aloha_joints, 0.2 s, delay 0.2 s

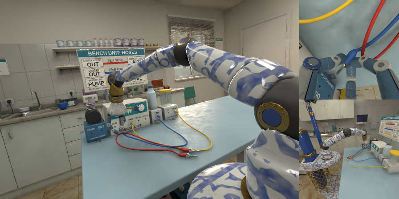R joints 16 60 61 74 -53 67 -85, 629 176 59, 11 8 -99, -65 76 -1, 6, tips 0 -14 145, 5 8 142, -5 8 143. Torso joints 496. Base. Camera -29 306 299, 89 -43 -16, -45 -88 -12
[0.274, 1.039, 1.066, 1.296, -0.919, 1.168, -1.482, 0.04, 0.000, -0.014, 0.145, 0.005, 0.008, 0.142, -0.005, 0.008, 0.143, 0.496, 0.000, 0.000, 0.000]

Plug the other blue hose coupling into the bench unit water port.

[0.362, 0.965, 1.078, 1.325, -0.872, 1.195, -1.430, 0.14, 0.000, 0.012, 0.128, -0.017, -0.010, 0.121, 0.019, -0.010, 0.120, 0.497, 0.000, 0.000, 0.000]
